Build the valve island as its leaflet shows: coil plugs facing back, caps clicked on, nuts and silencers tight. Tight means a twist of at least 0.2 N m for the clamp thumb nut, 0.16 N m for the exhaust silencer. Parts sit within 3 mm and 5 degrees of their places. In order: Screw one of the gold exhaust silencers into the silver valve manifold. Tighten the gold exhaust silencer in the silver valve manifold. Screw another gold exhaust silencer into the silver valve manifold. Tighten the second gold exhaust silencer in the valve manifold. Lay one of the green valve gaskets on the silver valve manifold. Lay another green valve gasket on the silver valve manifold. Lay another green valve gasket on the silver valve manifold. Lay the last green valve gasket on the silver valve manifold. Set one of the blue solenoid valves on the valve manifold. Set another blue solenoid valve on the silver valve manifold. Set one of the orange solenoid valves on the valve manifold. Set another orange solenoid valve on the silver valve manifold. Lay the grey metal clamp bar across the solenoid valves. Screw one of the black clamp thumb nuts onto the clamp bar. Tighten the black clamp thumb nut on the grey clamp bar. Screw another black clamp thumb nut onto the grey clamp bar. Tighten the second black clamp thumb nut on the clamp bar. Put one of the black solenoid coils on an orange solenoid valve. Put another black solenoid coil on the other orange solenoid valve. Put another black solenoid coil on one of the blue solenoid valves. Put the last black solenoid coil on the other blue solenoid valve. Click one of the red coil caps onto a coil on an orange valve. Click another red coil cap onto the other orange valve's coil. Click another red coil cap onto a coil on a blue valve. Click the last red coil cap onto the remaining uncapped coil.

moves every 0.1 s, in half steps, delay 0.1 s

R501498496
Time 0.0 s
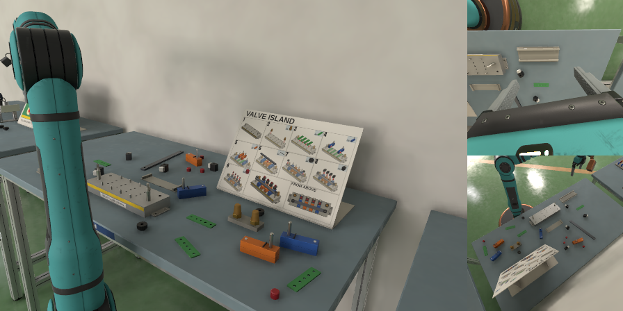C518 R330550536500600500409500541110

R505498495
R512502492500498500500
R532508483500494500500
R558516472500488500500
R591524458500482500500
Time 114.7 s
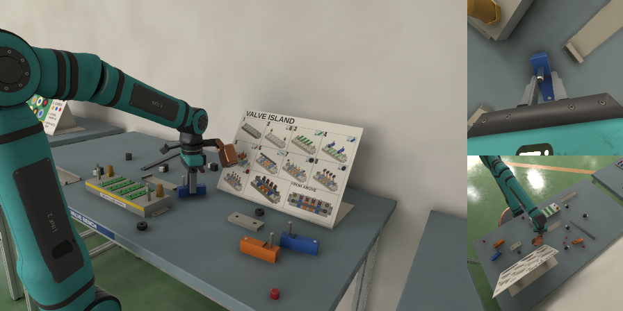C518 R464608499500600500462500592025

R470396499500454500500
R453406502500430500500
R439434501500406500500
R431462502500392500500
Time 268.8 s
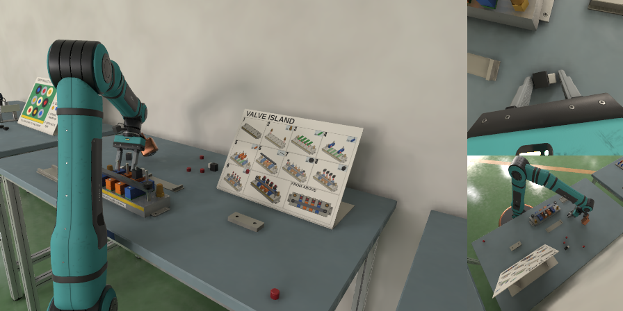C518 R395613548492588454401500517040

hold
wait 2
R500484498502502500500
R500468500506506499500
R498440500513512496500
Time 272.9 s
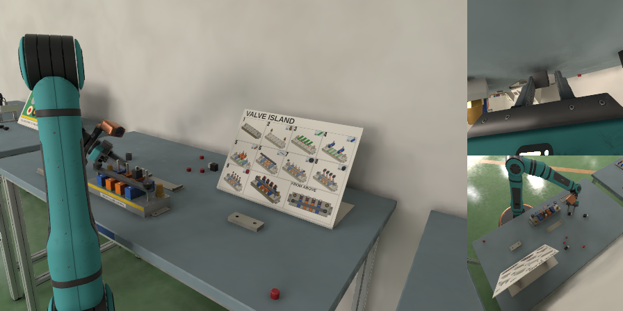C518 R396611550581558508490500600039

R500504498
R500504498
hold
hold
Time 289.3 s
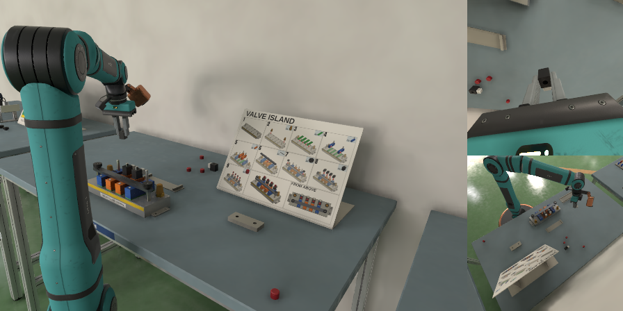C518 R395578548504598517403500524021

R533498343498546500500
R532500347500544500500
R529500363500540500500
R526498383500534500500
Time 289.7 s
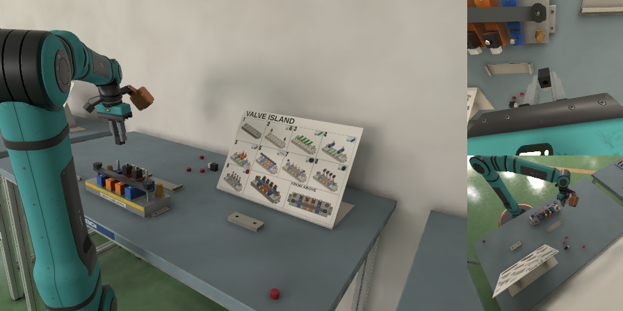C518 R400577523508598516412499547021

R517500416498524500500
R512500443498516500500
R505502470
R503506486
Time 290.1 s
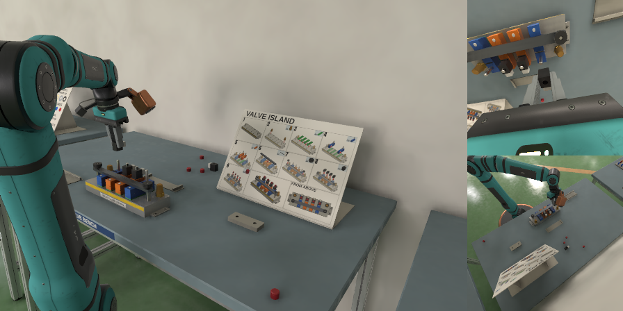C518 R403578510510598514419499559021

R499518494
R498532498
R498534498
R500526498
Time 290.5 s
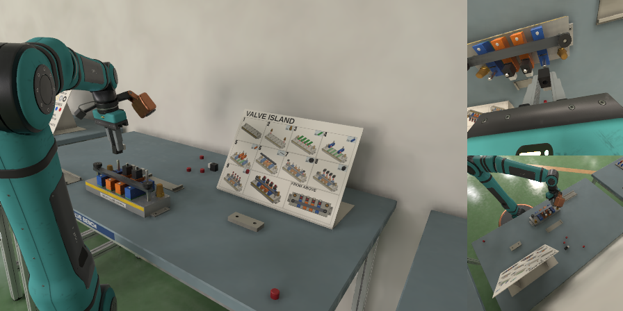C518 R403581509510599514420500559021

R500514498
hold
hold
hold
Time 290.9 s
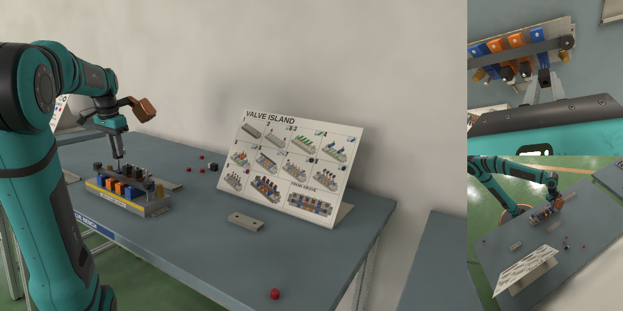C518 R403584509510599514420500559021

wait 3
R498500500
R498502500500502498500
R498508500
R500510498
R500512498500500500500
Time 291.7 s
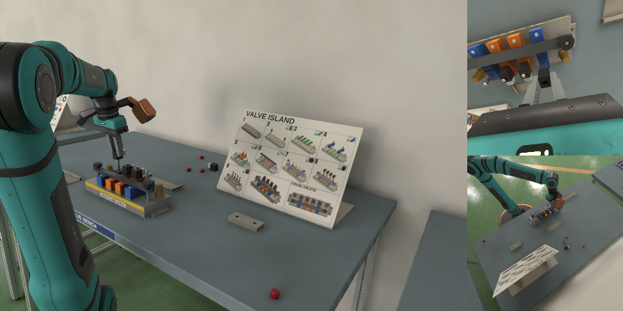C518 R403585509511598514420500560021

R500512498
R500514498
R500516500
R500516500
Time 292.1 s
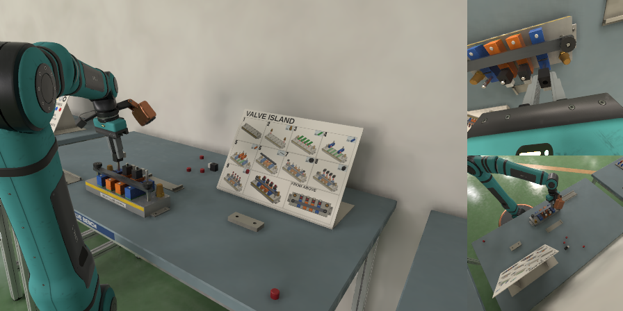C518 R403587509510599514420500560021

R500514500
R500514500
R500514500
R500514498
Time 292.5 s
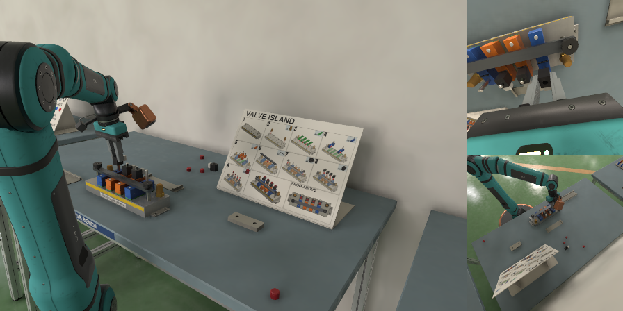C518 R403590509510599513420500560021

R500514498
R500514498
R500512500
R500512500
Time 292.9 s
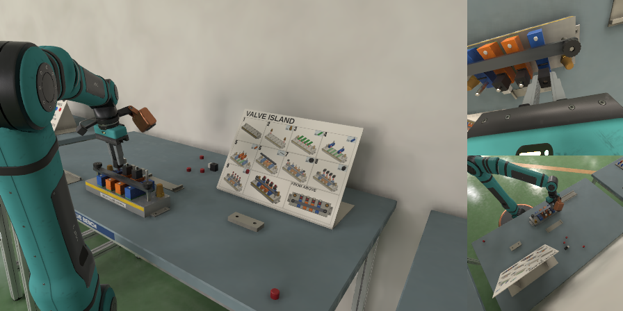C518 R403592509510599514420500560021

R500512500
R500512498
R500510498
hold
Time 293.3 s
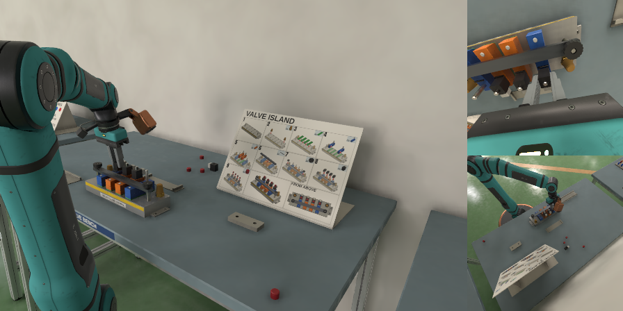C518 R403594509510599514420500560021

hold
hold
R500500500500500500510
R500496500500500500509
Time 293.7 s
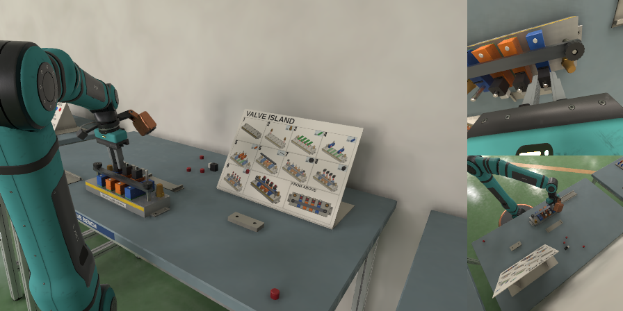C518 R403595509510599514420500560024

R500484500
R500466498
R500442498
R504428501500498500500
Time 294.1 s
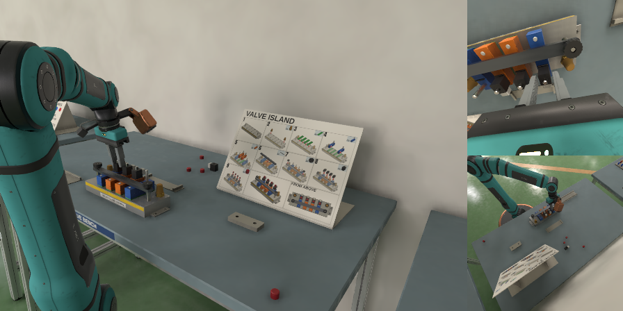C518 R403591509510599514420500560030

R518434511500492500500
R536454523498482502500
R563476542496468501500
R587488561495456503500
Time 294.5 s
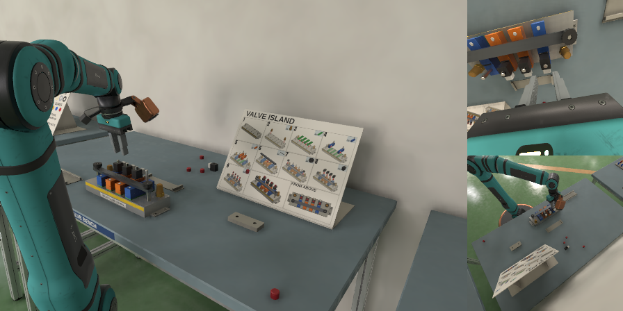C518 R408582512508599513415500553030

R607496572493446503500
R617498580493440503500
R623500582494434501500
R625498584494430501506
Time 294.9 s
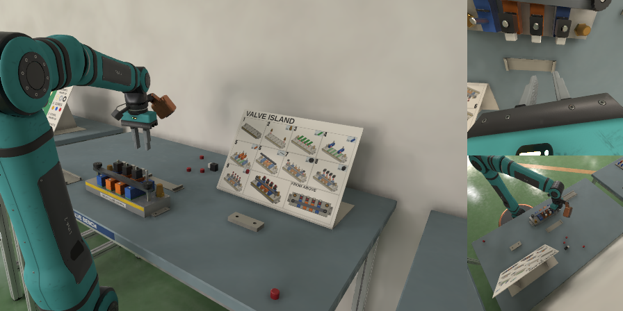C518 R425582524502599511403500524030

R627498582494428499500
R627498582494426499500
R627500582492426497500
R627500582492424497500
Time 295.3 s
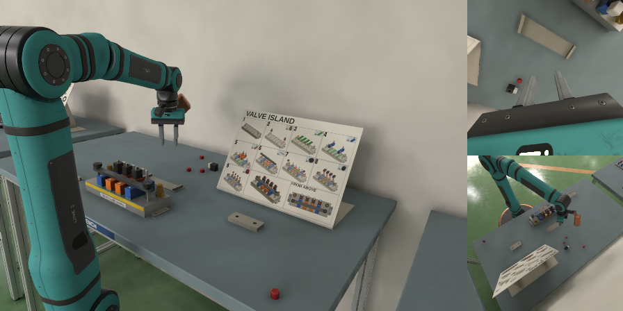C518 R446582538498600507401500484036

R627500582492422497500
R625500582492422497500
R622504577495424495500
R613514572495430495500
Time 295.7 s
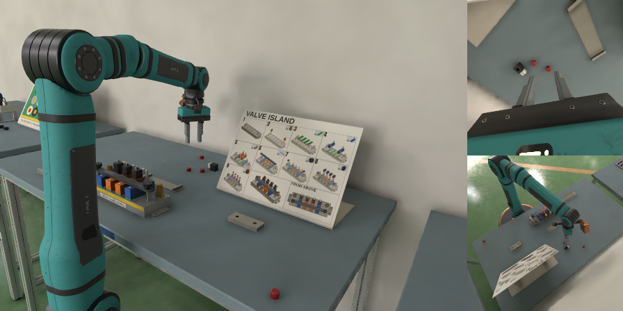C518 R466582551498600502417500444036

R591538557497442495500
R569566543497456495500
R542588528499472496500
R522596514
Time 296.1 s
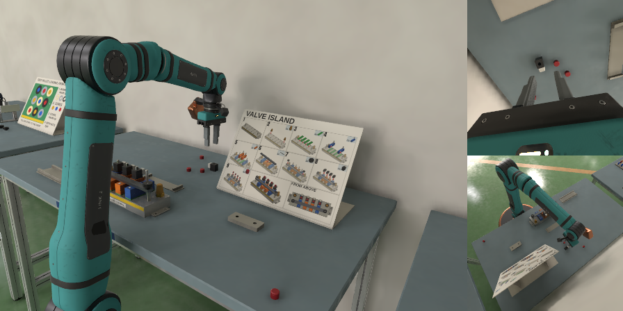C518 R479591559500600500436500423036

R509588506500494498500
R502570500
R500546498
R500526498
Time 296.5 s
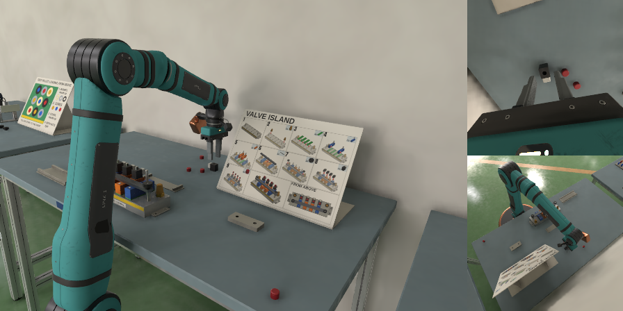C518 R480604560500600500438500421036

hold
hold
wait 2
R498506500
R498514502
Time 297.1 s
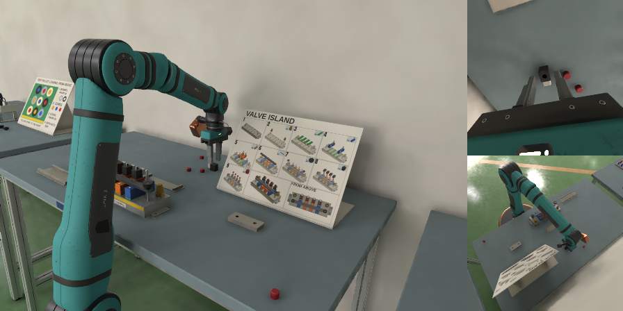C518 R480606560500600500438500421036

R498526502
R500532500
R500528498
R498518498
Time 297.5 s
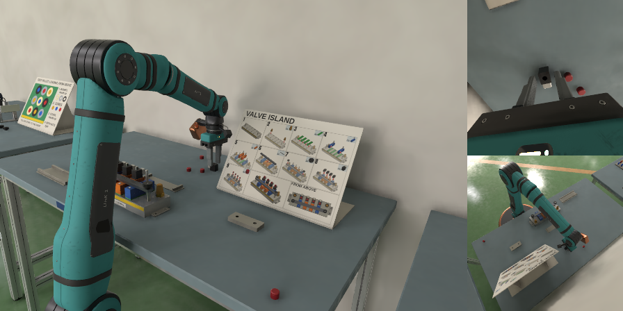C518 R480610561500600500438500421036

R498508498
hold
hold
R500498498500498500474
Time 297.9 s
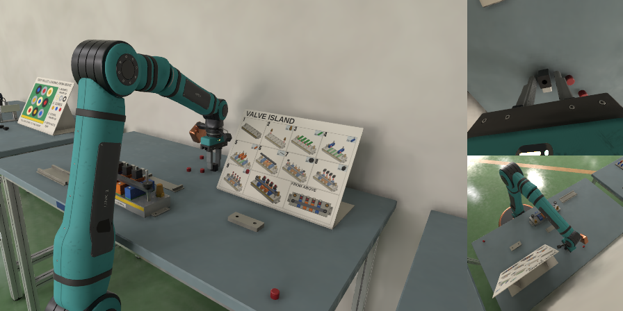C518 R480612560500600500438500421036

hold
hold
hold
hold
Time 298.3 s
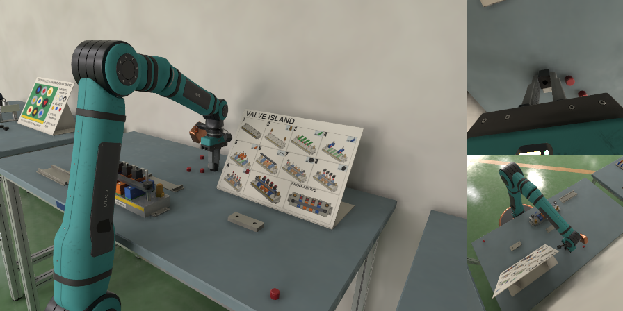C518 R480612560500600500439500421021

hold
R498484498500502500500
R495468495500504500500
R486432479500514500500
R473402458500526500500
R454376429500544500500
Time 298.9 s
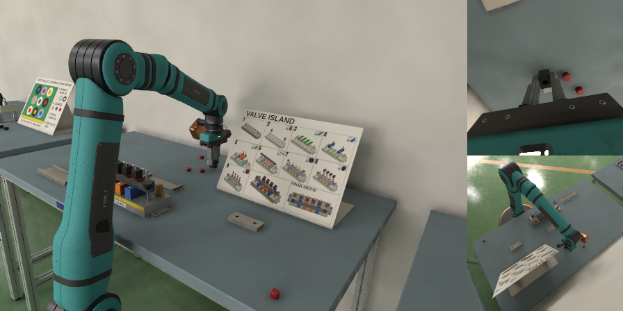C518 R478604558500600500434500425021

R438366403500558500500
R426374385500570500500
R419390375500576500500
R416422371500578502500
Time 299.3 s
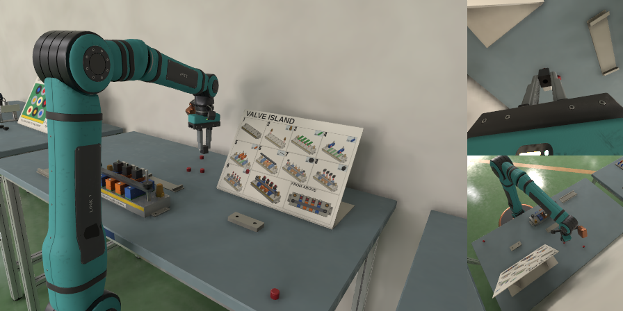C518 R468584542501600500412501452022

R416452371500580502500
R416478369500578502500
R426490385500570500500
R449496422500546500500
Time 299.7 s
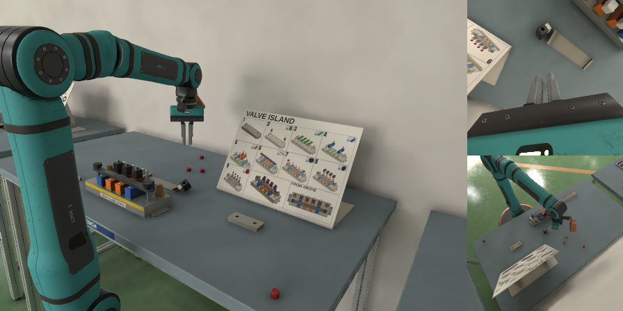C518 R454578522500600500400500494010

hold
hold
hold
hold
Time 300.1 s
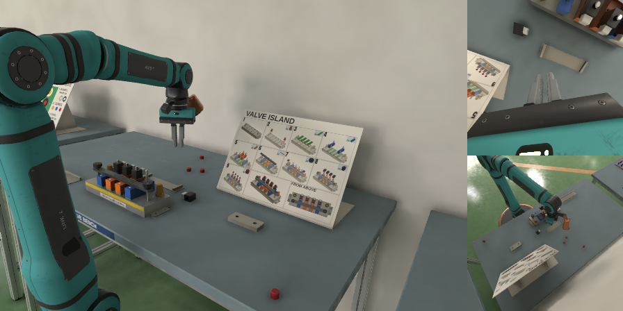C518 R451578517500600500400500504010

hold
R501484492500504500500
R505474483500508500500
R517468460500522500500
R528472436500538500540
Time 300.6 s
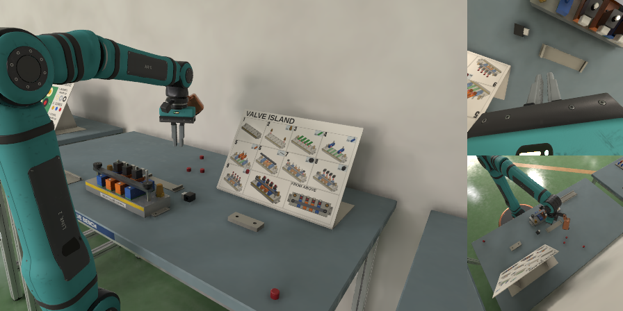C518 R452576516500600500400500506010

R541488410500554500540
R546504395500562500537
R545538398500562500500
R538568413498554500500
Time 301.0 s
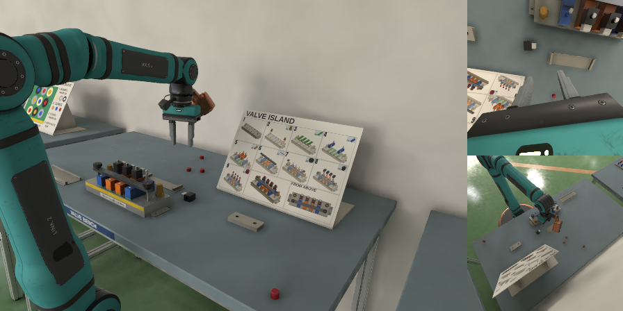C518 R458574502499600501406499534052

R527598440498538500500
R517612462498524498500
R508616481
R502610490
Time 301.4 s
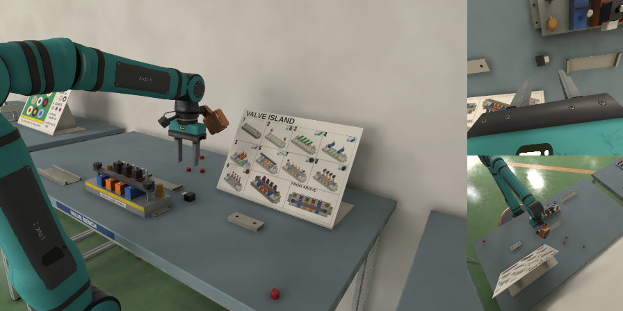C518 R462590493499600500415499553052

R499592496
R498572498
R498546498
R498526498
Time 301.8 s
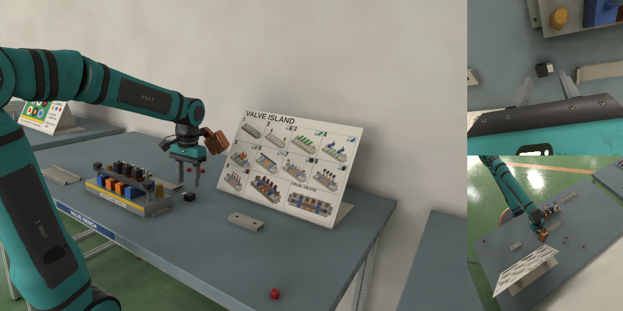C518 R462604492500600500416500554052

hold
hold
hold
hold
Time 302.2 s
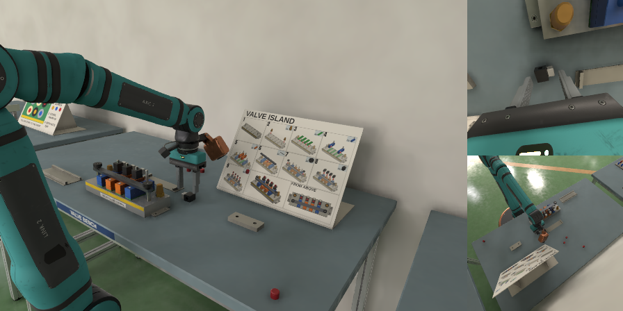C518 R462607492500600500416500554052

hold
R500502500
R500504500
R500508500
R500510498
R500512498
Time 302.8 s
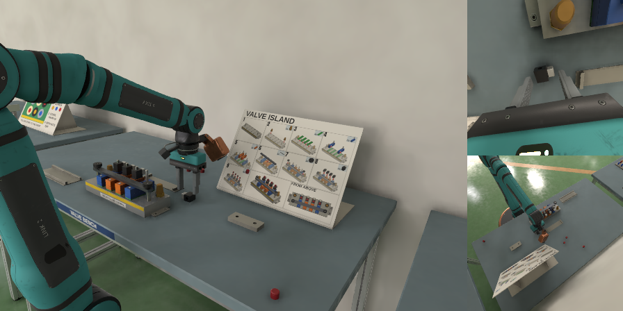C518 R463608492500600500416500554052

R500512498
R498512498
R498512498
R498512498
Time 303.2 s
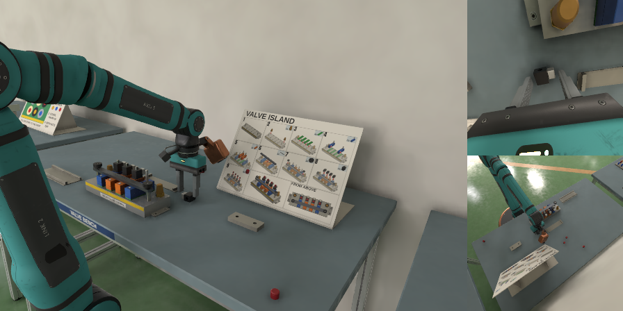C518 R463610492500600500416500554052

R500512500
R500512500
R500512500
R498510498
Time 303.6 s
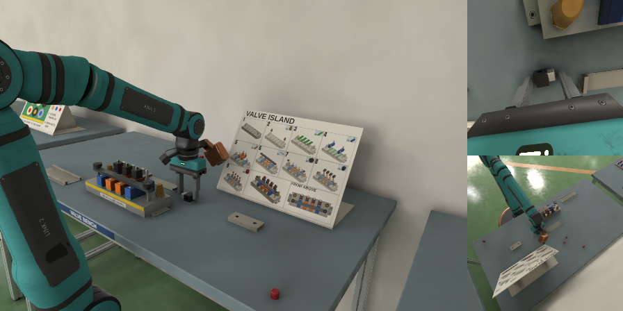C518 R463613492500600500416500554052

R498506498
hold
hold
R500500500500500500475
hold
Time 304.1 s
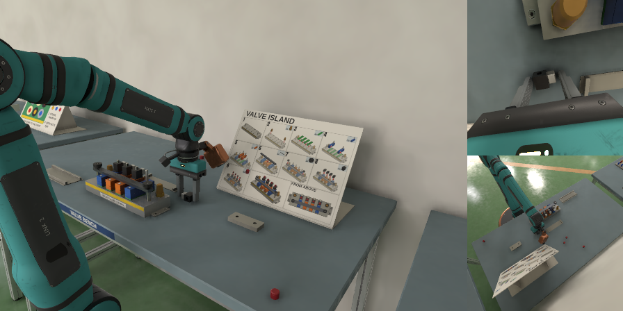C518 R463614492500600500416500554052

hold
R498498498
hold
hold
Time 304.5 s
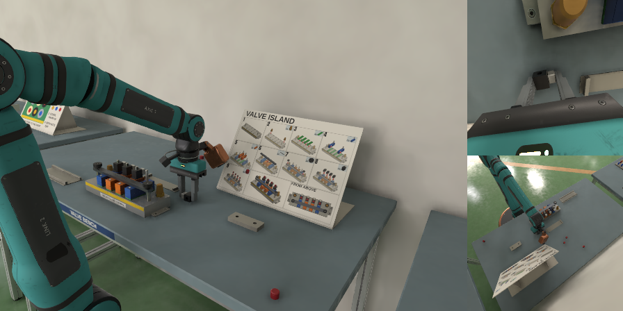C518 R463614492500600500416500554039

hold
R502484498500496500500
R505468497500490500500
R513438496500476500500
R521420494500460500500
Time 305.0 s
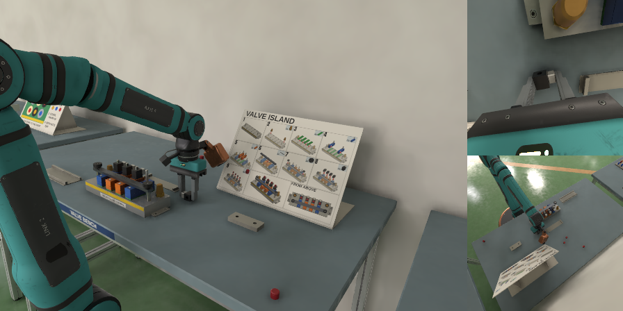C518 R463611492500600500414500552039

R534422492500442500500
R543440489500428500500
R545470490500426500500
R541496489500430500500
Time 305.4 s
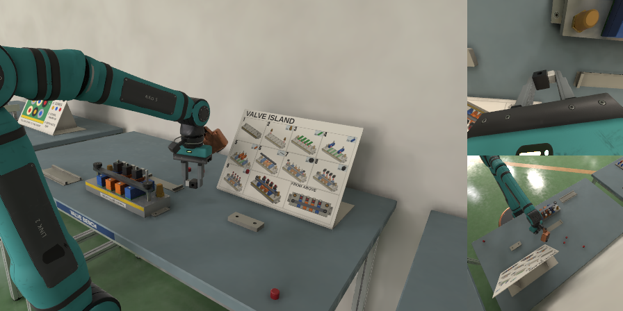C518 R468600491500600500402500522039

R532526492500446500500
R523552494500460500500
R513564496
R507562497
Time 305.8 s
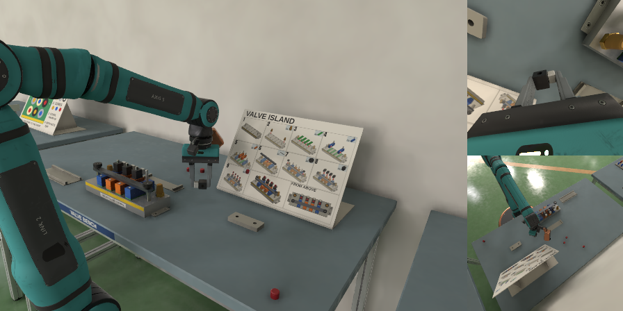C518 R474605490500600500400500492039

R500546498
R498528498
R498514498
hold
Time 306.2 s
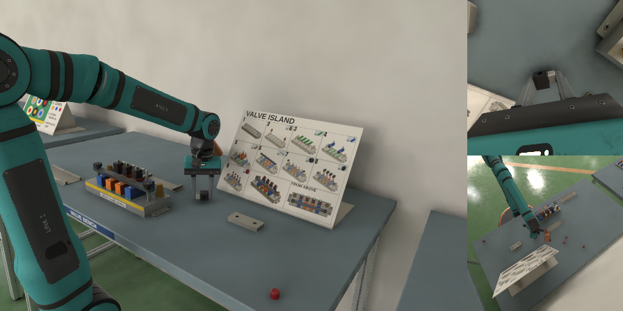C518 R474612490500600500401500490039

hold
hold
R500498500500498500500
hold
R498500500
